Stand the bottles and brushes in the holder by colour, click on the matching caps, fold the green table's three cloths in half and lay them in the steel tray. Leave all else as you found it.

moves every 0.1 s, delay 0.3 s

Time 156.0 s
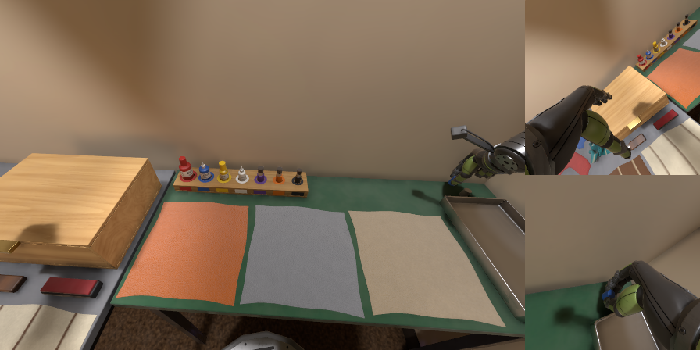C545 R636607355500599511569492572009t515533624i524557625m505558625r490541557l478541552e632554256 L378546290500600500479500402096t515512623i521394624m504394625r487393622l472396602e366553217 E492545

R460493503500493500500r500501499
R458495503499493500500
R458495503499493500500
R458495503500493500500
R459494503500493500500
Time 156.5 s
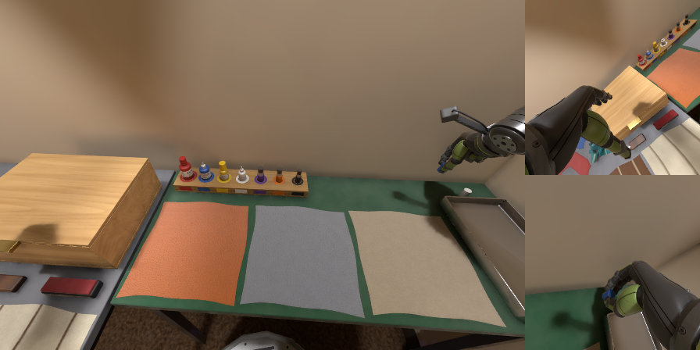C545 R619596356499599511561492578008t515534624i524557625m505558625r490543556l478542551e632554257 L378546290500600500479500402096t515512623i521394624m504394625r487393622l472396602e366553217 E492545

R459495503500493500500
R458495503500493500500
R458495502500493500500
R459494502500493501500t501518493e492499523
R460494503499493501500t501514495i497491496m501491495e491497524
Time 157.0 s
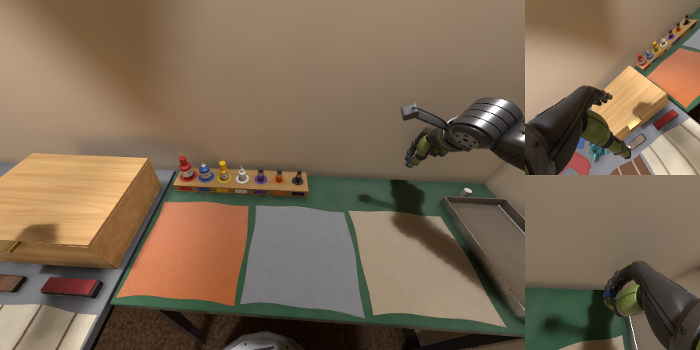C545 R596594357498599511550491586007t516535623i524557625m505558625r490543556l478542551e630555266 L378546290500600500479500402096t515512623i521394624m504394625r487393622l472396602e366553217 E492545

R459494503500492500500
R459495502500493500500t501515495m501491496
R458496502500493500500i498491497
R458497503500493500500
R460498503500494500500
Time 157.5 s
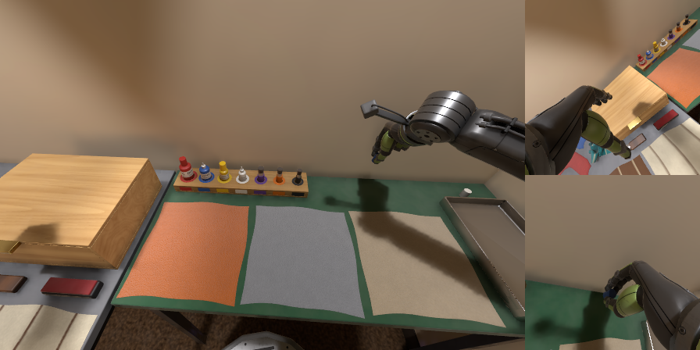C545 R573591358497599510538492592008t515534624i524557625m506558625r490543556l478542551e625556279 L378546290500600500479500402096t515512623i521394624m504394625r487393622l472396602e366553216 E492545

R459499502500494500500e480498527
R459500502500494500500e477497527
R459499503500494500500e477498526
R459499502500494500500
R458499502500494501500
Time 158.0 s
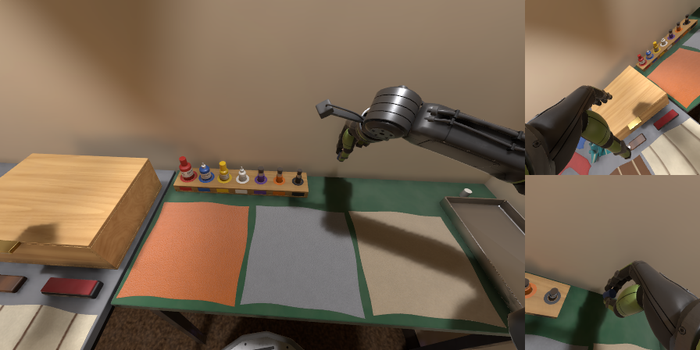C545 R549590359496599510526492596008t515534624i524557625m506558625r490543556l478542551e615556294 L378546290500600500479500402096t515512623i521394624m504394625r487393622l472396602e366553216 E492545

R460500502500495501500
R460500502500494500500
R460499502500494500500
R459499502501494500500
R459499502501494500500e469497516
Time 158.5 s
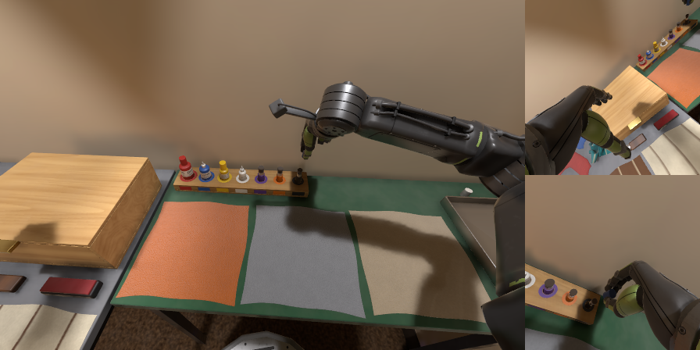C545 R526590361494599509516492598008t515534624i524557625m506558625r490543556l478542551e600556308 L378546290500600500479500402096t515512623i521394624m504394625r487393622l472396602e367552217 E492545

R459500502500494500500e467495515
R460499502500494501500
R460499502500494501500
R460498502501494500500
R459499502501494500500
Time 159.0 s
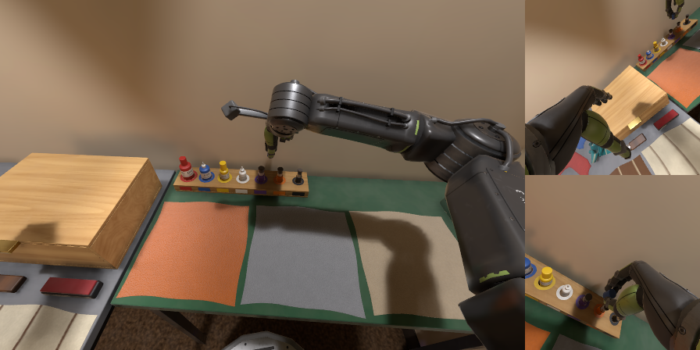C545 R503590362494599508504492600008t515534624i524557625m506558625r490543556l478542551e582555318 L378546290500600500479500402096t515512623i521394624m504394625r487393622l472396602e367552216 E492545

R459499502501494501500
R459499502500495501500e464497505
R460499501500495500500t501517494i498490496e464496501
R460498501501494500500t501520493i497489496m499489495e465497500
R463502501501494501500t501522492i497488495m499488494e467499499
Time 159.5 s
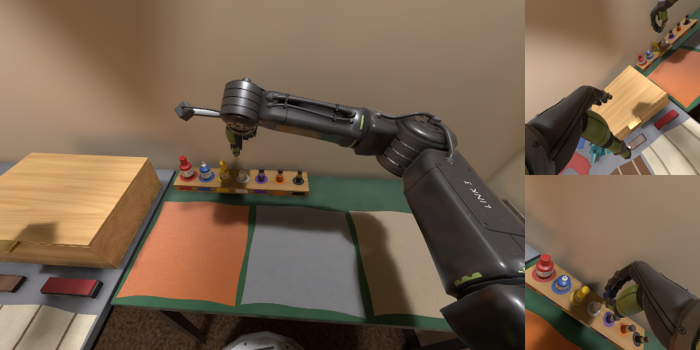C545 R479590363492599507493492599008t515534624i524557625m506558625r490543556l478542551e563555323 L378546290500600500479500402096t515512623i521394624m504394625r487393622l472396602e367552217 E492545

R470508501501495501500t502523491m499487493
R479511501i497487495
R487511501500498500500
R493507500
hold
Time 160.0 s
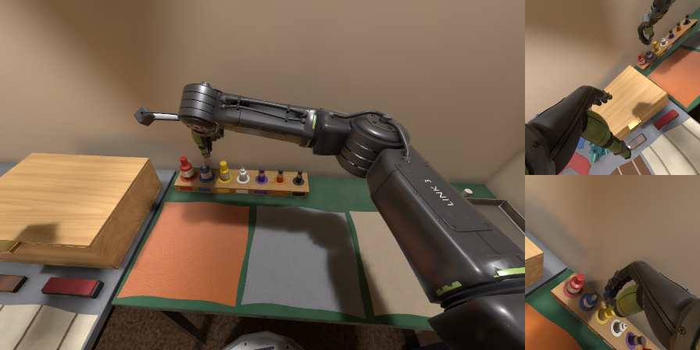C545 R460593364492599507483492598007t515535624i524556625m505558625r490543556l478542551e545555323 L379546290500600500479500402096t515512623i521394624m504394625r487393622l472396602e367552216 E492545

hold
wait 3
R502499498
hold
hold
Rt501522491i497486494m501487493
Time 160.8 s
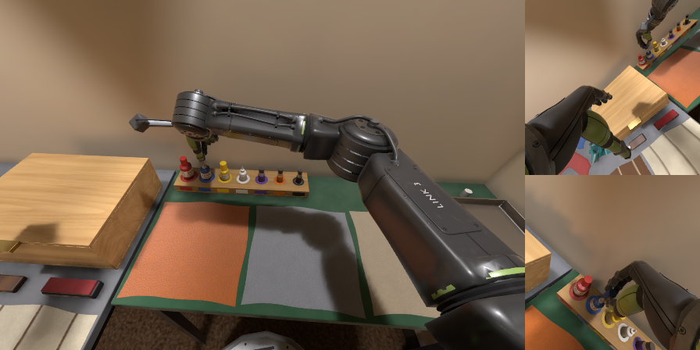C545 R456596365492599506482492598007t515535623i523557625m504558625r490543556l478542551e541557322 L379546290500600500479500402096t515512623i521394624m504394625r487393622l472396602e367552216 E492545

hold
hold
R501502498502500495500
R500505497504500491500
R499506497503500494500t500515495i498490496m500490496
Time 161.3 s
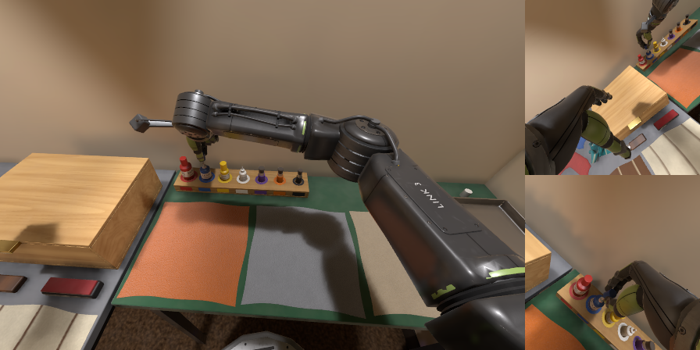C545 R457596364492599506482492598008t515534624i523557625m506558625r490543556l478542551e542557322 L379546290500600500479500402096t515512623i521394624m504394625r487393622l472396602e367552216 E492545

R500506499501500498500
R501506500
R501506499i498491496m500490495
hold
hold
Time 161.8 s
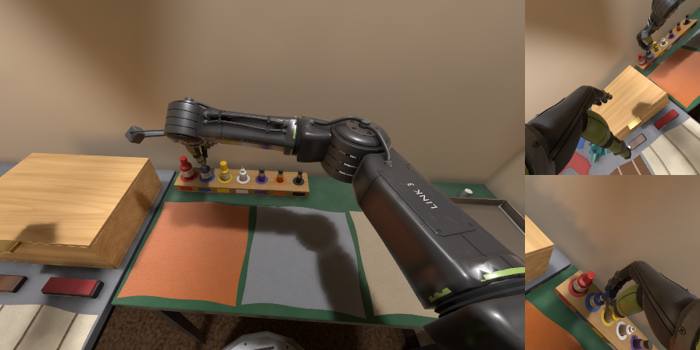C545 R457599364500599510481490598008t514534624i524556625m506558626r490543556l478542551e539557322 L379546290500600500479500402096t515512623i521394624m504394625r487393622l472396602e367552216 E492545

R501498499
hold
hold
R501499501498500498500t502517494i498492497
R500500501497500496500
R500500500
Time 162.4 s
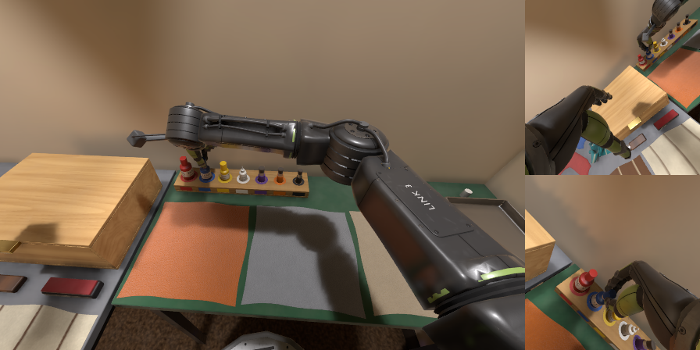C545 R457601364500599510481490598009t514533624i524556625m506558625r490543556l478542551e538558321 L379546290500600500479500402096t515512623i521394624m504394625r487393622l472396602e367552216 E492545

R501501500
R502502500
R502502499
R501503499t502517494i497490496
R501503500t502516495i498491497
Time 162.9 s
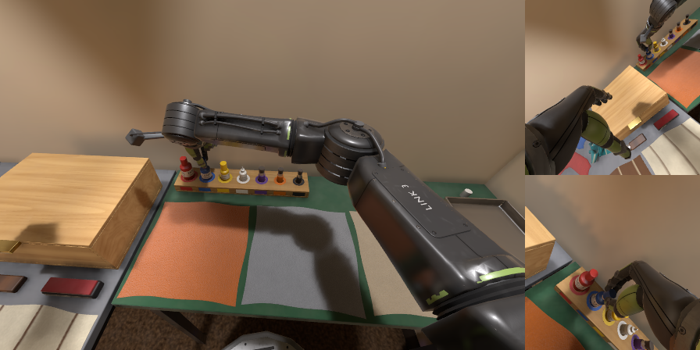C545 R456602364504600507480494598008t514533624i524556625m506558625r490543556l478542551e536557321 L379546290500600500479500402096t515512623i521394624m504394625r487393622l472396602e367552216 E492545

R501502500
R501502499
R501503499t502518494i497490496
R501504499t503520493i497489496m499489495
Rt503523492i497488495m499488494
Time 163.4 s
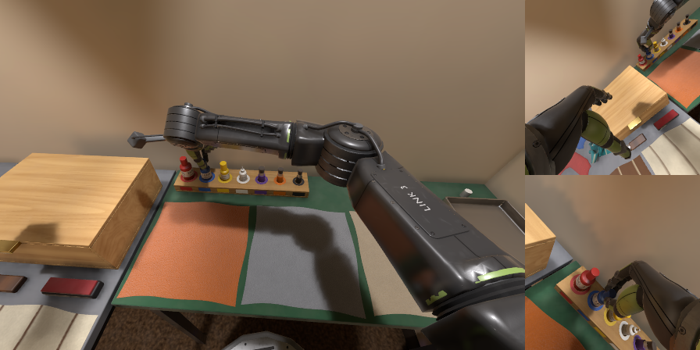C545 R456603364504600507480494598008t515533624i524556625m506558625r490543556l478542551e536558321 L379546290500600500479500402096t515512623i521394624m504394625r487393622l472396602e367552216 E492545

Rt503524491m499487494
Rm500487493
hold
R502504500
R502505500
